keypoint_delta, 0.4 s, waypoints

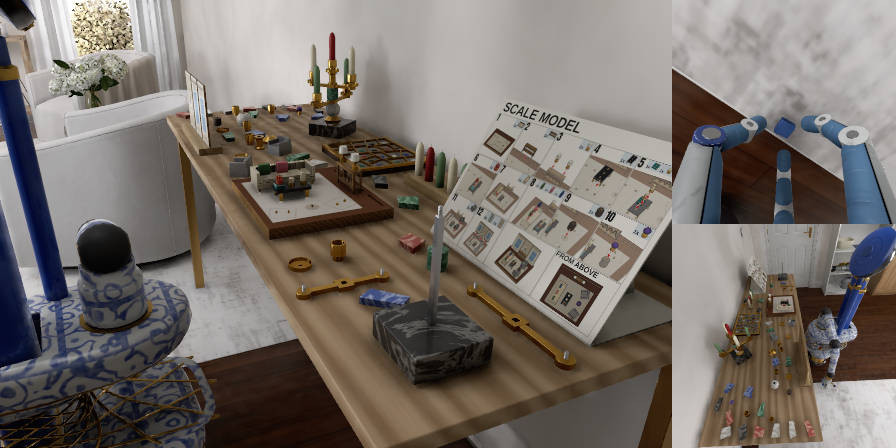R -709 1167 1516, 0 100 0, 85 0 53, 46, tips 0 -31 147, 27 15 147, -27 16 147. Base. Camera 1231, 0 40 92, 100 0 0

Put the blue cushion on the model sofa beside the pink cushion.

R514507500486499528514499473t500500500i501500500m500500500
